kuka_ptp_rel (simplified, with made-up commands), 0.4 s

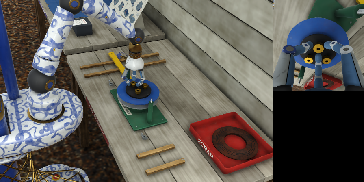R joints -29 25 -30 107 16 51 -11, 494 41 141, 0 0 -100, 100 6 0, 33, tips 0 -24 147, 21 12 147, -21 12 147. Torso joints 495. Base. Camera -40 -1127 1063, 34 72 -61, 92 -39 6

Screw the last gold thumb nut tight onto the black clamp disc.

PTP_REL {A1 9.03, A2 -1.26, A3 11.34, A4 -0.47, A5 -6.22, A6 -0.27, A7 -45.16}
GRIP(33.0)
